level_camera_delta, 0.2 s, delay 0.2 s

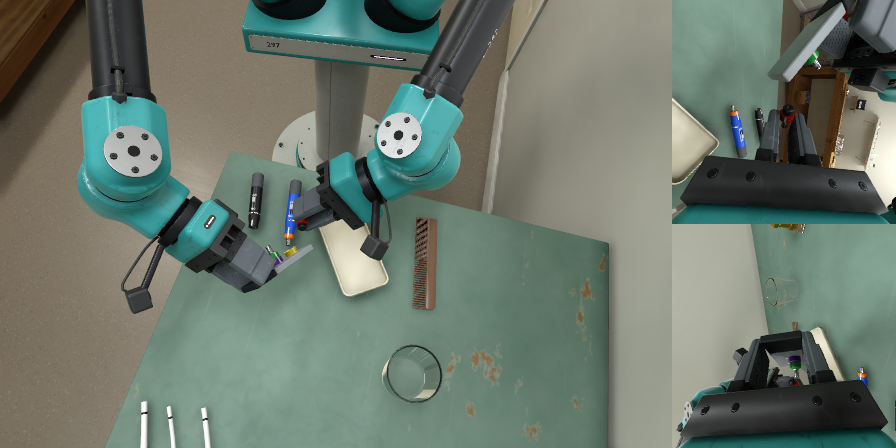R -92 537 165, 75 52 -41, -55 83 6, 43. L -26 572 266, -83 53 -20, -56 -79 25, 14. Camera 1588, 3 92 40, 100 -3 0

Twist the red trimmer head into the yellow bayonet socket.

R500500500500500500490 L483489490545462536486
